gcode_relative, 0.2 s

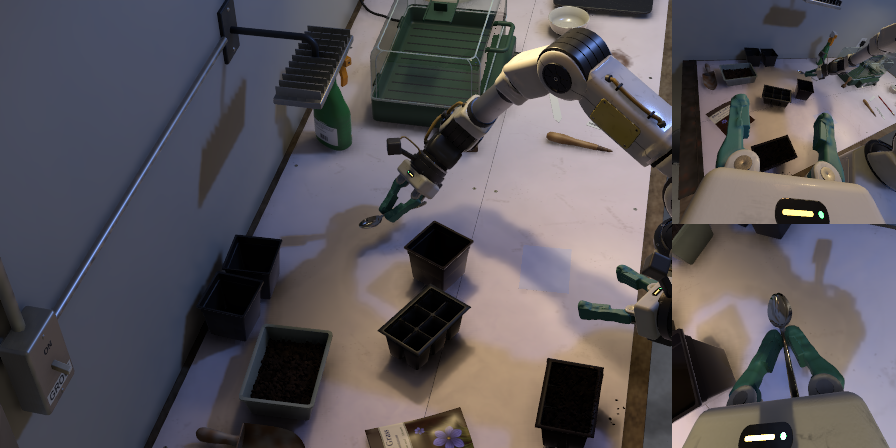R 345 -620 58, 79 -1 -62, -2 -100 0, 4. L 353 -64 336, 28 -91 -29, -96 -29 -3, 72. Camera 1087 656 1378, -33 -66 -67, -87 49 -6

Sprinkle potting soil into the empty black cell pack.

T1 G91 G1 X9.4 Y6.9 Z6.3 A-0.8 B0.8 C0.3 S0.0
